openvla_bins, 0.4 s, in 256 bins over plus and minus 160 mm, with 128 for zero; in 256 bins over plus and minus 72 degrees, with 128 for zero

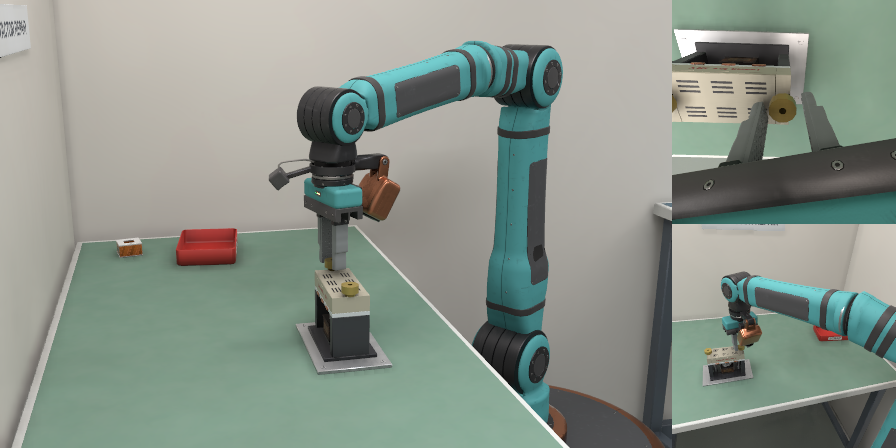R -5 54 1256, 0 97 25, -46 -22 86, 35. Camera 1359, 0 -97 -26

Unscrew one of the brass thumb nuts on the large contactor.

128 128 128 129 209 150 80
